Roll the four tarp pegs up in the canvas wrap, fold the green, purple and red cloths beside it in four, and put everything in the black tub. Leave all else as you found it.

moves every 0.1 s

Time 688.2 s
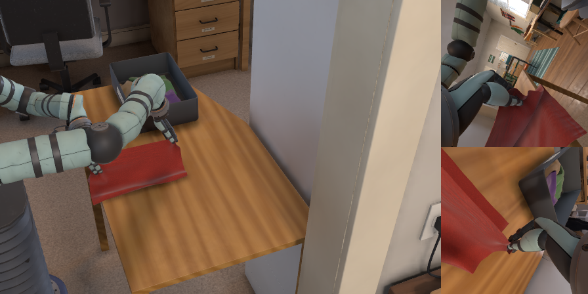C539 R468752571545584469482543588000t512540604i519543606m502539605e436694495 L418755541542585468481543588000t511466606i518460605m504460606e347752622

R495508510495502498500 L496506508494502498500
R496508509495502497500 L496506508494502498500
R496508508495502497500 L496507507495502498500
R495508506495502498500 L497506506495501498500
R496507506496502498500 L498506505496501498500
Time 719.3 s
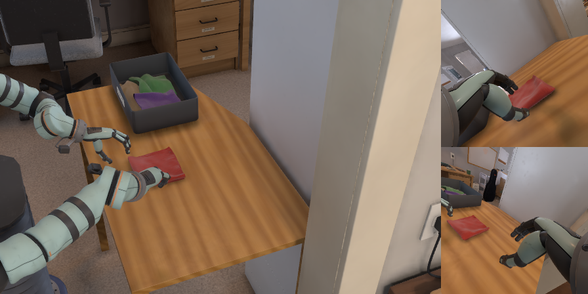C539 R462725491487589544579483559044t512511605i518567605m503568605e400692403 L432752553544590493414539467044t513489604i518433605m503432605e363749611

L509515500502500496500e502495505
L509514500502500496500e502496504
L509513501502500496500e502496503
L509511502501500497500e502496502
L509510502501499498500e503496501
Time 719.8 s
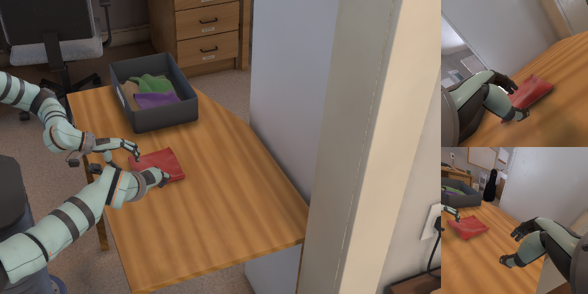C539 R462725491487589544579483559044t512511605i518567605m503568605e400692403 L438760553550587496417546468044t513489604i518433605m503432605e364747613

L510510502501499497500t500499500
L509508502502500497500m501501500
L508505502502500498500
L507501502
L506500502
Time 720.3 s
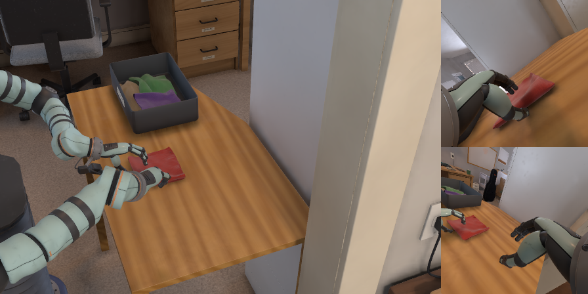C539 R462725491487589544579483559044t512511605i518567605m503568605e400692403 L444763554553585499419550468043t513488604i518433605m504433605e365745613

L506499502i500501500
L505499503
L504499503
L504499503
L504499503
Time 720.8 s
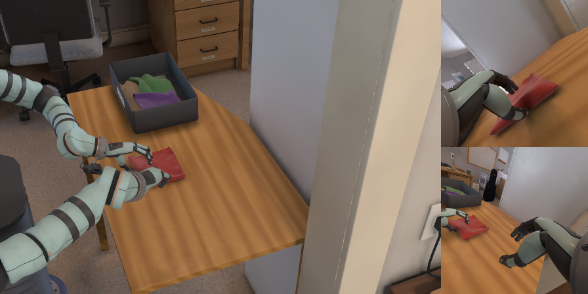C539 R462725491487589544579483559044t512511605i518567605m503568605e400692403 L447764555553585499419550468043t513488604i518433605m504433605e367744613

L502498503t500497500i500502500m500502500
L500499501m500501500
L498499500t501491500i500505500m500503500
L497499500t501485498i499509499m500505499
L497499500t500497500i500504500m500504500
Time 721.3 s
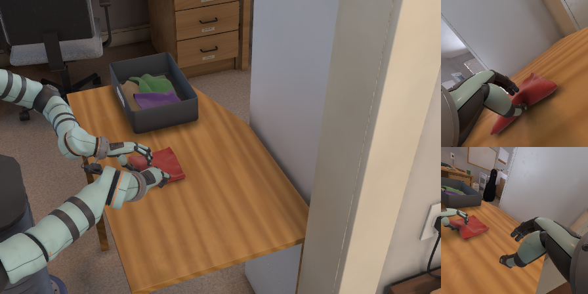C539 R462725491487589544579483559044t512511605i518567605m503568605e400692403 L447764556553585499419550468026t514477603i517441605m504437605e367744613

L496500499t499500501i500503501m500504501
Lt499500501i500502501m500504501e501499501
L497499500i500504500m500505500
L496499500t500495499i500504499m500502499
Lt501488497i500509498m500505499
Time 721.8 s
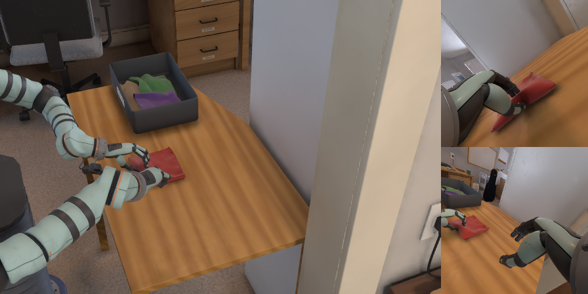C539 R462725491487589544579483559044t512511605i518567605m503568605e400692403 L446764555553585499419550468020t513476604i518445605m504443605e366744614

L497499499t502481494i500512496m500506498
L497498499i500511496m500506498
L497498500t501489496i499507498m500505499
L497499500i499506498
L497499500t501492497i499507498m500503499
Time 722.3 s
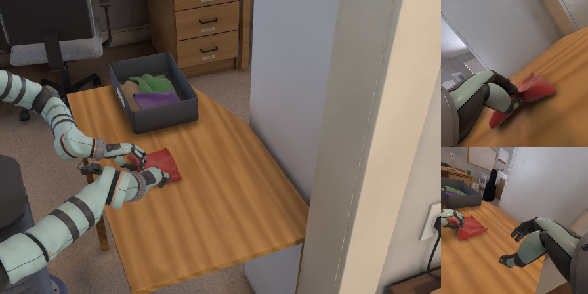C539 R462725491487589544579483559044t512511605i518567605m503568605e400692403 L445764555553585499419550468001t513465601i517452603m504449604e366745613

L497498500t501490497i500508498m500504499
L497498500t501490496i500509497
Lt501489496
L498498500i500510496m500504499
hold
Lt501488495
Li499511497m500504499
Li499511496
Lt501487495m500505498
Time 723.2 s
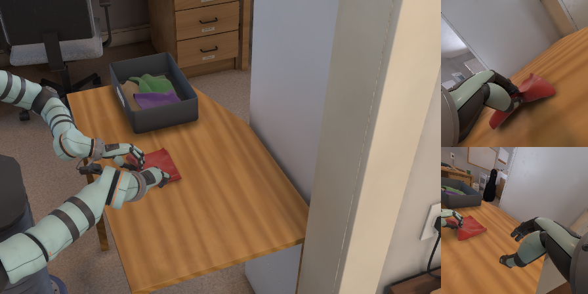C539 R462725491487589544579483559044t512511605i518567605m503568605e400692403 L444764554553585499419550468000t514465603i518453605m504452604e365745613

Li499511495
Lt501486494i499511496
hold
Lm500505498
Li498512495
Lt501485494
Li499512495
hold
Lm500505498
hold
Li499513495
L500497500
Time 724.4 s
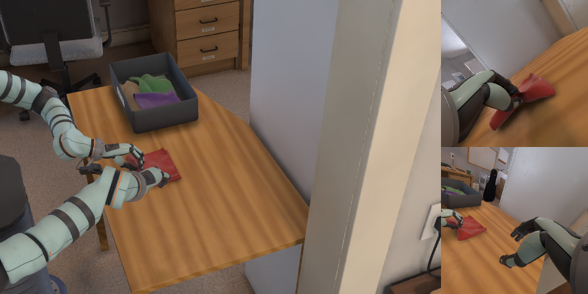C539 R462725491487589544579483559044t512511605i518567605m503568605e400692403 L444764554553585499419550468000t513465603i517453605m503453604e365745613

L502491501499501501500t501484493
L504486502499501503500
L505485503498501504500m500505498e508490502
L505485503498501503500e509489503
L506484504499500503500
